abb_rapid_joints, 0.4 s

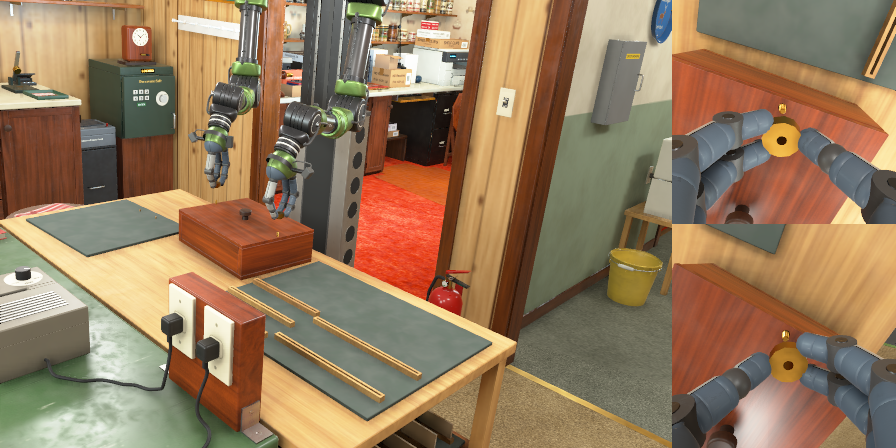R joints -34 9 93 -10 -63 -166, 514 47 159, 0 0 -100, -94 -35 0, 16, tips 0 -16 145, 12 17 147, -12 17 146. L joints 14 9 92 10 -62 165, 583 328 159, 1 0 -100, 100 1 1, 16, tips 0 17 146, 12 -16 146, -12 -15 147. Torso joints 832. Base. Camera 1782 1246 675, -80 -50 -34, -55 83 9
T_ROB_R: MoveAbsJ [-33.7,8.8,93.1,-9.7,-62.7,-165.7], vmax, fine, tool0;
T_ROB_R: g_MoveTo 16.0;
T_ROB_R: Set_thumb [0.0,-16.3,144.8];
T_ROB_R: Set_index [11.5,16.8,146.6];
T_ROB_R: Set_middle [-11.5,16.8,146.1];
T_ROB_L: MoveAbsJ [13.9,9.4,92.4,9.7,-62.4,165.4], vmax, fine, tool0;
T_ROB_L: g_MoveTo 15.5;
T_ROB_L: Set_thumb [0.0,17.2,145.6];
T_ROB_L: Set_index [11.5,-15.5,146.1];
T_ROB_L: Set_middle [-11.5,-15.3,147.0];
Set_torso [832.5];
Set_base [0.0,0.0,0.0];

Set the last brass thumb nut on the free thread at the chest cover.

T_ROB_R: MoveAbsJ [-33.8,9.1,92.8,-8.9,-62.8,-166.4], vmax, fine, tool0;
T_ROB_R: g_MoveTo 1.2;
T_ROB_R: Set_thumb [0.0,-6.7,140.7];
T_ROB_R: Set_index [11.5,7.5,142.7];
T_ROB_R: Set_middle [-11.5,9.6,143.7];
T_ROB_L: g_MoveTo 0.6;
T_ROB_L: Set_thumb [0.0,8.6,142.9];
T_ROB_L: Set_index [11.5,-8.8,143.7];
T_ROB_L: Set_middle [-11.5,-8.1,144.3];
Set_base [-0.1,0.1,0.0];
